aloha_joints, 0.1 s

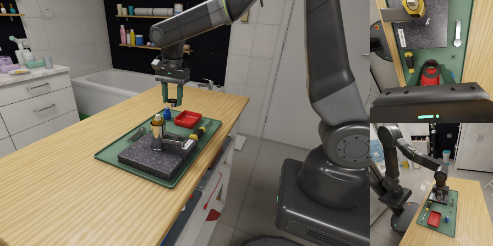R joints -3 35 77 1 69 91, 584 -32 144, 0 1 -100, 100 3 0, 47. Torso joints 424. Base. Camera 240 570 419, 38 -80 -47, -89 -45 3
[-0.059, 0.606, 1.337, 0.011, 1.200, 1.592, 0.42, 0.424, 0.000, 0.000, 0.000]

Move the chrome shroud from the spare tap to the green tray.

[-0.036, 0.687, 1.397, 0.000, 1.055, 1.609, 0.33, 0.424, 0.000, 0.000, 0.000]
